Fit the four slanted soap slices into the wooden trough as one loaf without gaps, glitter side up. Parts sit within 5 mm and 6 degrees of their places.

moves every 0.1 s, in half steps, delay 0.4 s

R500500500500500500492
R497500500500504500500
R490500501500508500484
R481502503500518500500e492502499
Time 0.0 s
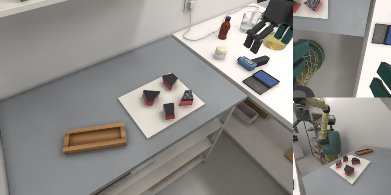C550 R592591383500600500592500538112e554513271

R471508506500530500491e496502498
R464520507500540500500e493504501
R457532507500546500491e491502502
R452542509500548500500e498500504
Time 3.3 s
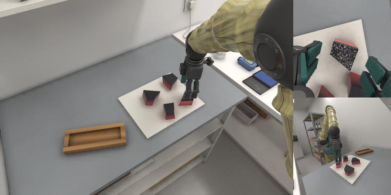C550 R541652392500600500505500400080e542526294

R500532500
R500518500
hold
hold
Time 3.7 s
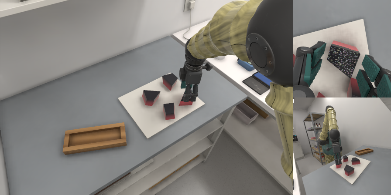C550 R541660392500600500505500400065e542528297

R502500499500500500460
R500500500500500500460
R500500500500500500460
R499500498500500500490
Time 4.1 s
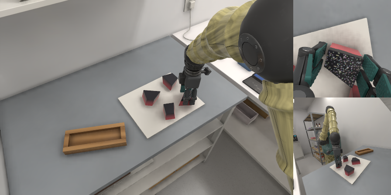C550 R541664392500600500505500400065e541529300

R499500498500500500490
R500500500500500500490
hold
hold
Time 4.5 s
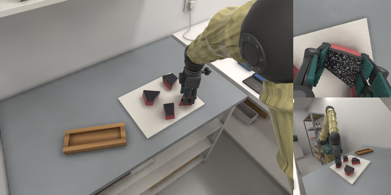C550 R541664392500600500505500400054e541529300

hold
R500500500500500500500
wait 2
R500484500
R499466498
R497438497500498500500
R492418496500494500500
R477422491500482500500
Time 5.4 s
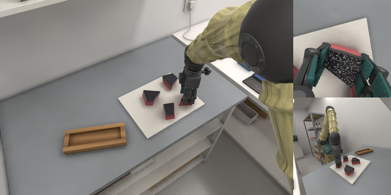C550 R541664392500600500505500400054e541529300

R458440481499468498500
R437466472499450498500
R421488465498436501500
R413498461498430501500
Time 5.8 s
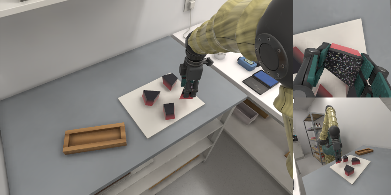C550 R540650392500600500508500400054e542525293

R409498459498428501500
R406498459500426500500
R409500459500426500500
R409500459498426501500
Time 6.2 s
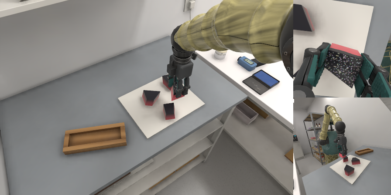C550 R525644385501600500548499412054e544521286

R409500459498426501500
R409500459498428501500
R407500458498426501500
R409500459498426501500
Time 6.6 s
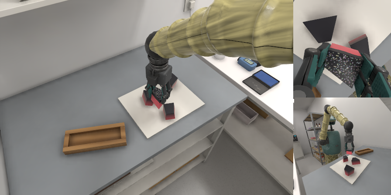C550 R508644377502600500584499445054e546520284

R409498459500428503500
R409500459500428503500
R409500459498428501500e497518537
R409500459498426501500e491522539
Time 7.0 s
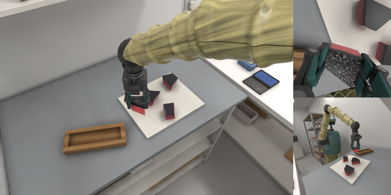C550 R485644366501600500600499506054e547521287

R409500459498426501500e484526537
R407500458500428500500e480528535
R407502458500428500500e474532535
R409504459498426501500e469536534
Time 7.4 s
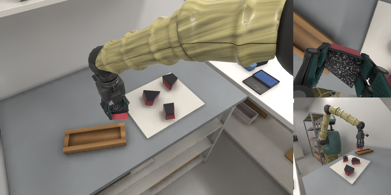C550 R465644357501600500581499558054e546524293

R410508461498428501500e466540534
R418516464500434503500
R429520468500444503500
R451516476498460501500
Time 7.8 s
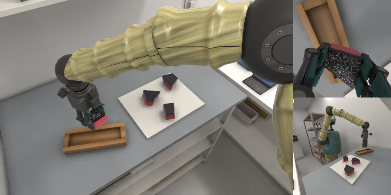C550 R444644348501600500537499593054e541530301

R470510486500476500500
R488502495501490502500
R497500497
hold
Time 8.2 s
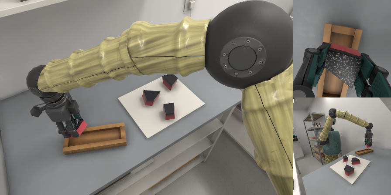C550 R428648340500600500491500600054e533539307

R500500500500500500500
R500502500
R502512499
R503526500
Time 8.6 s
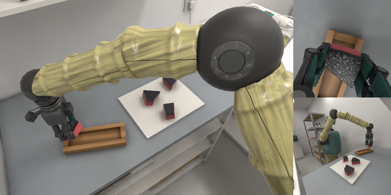C550 R425648339500600500484500599054e530541308

R503534500
R502532499
R500524497
R500516500
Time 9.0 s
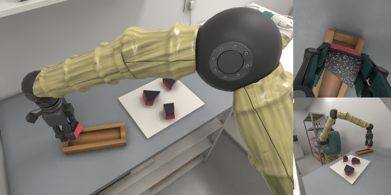C550 R425650339500600500484500599054e530542308

R500512500
R500508500
R500506500
R500506500
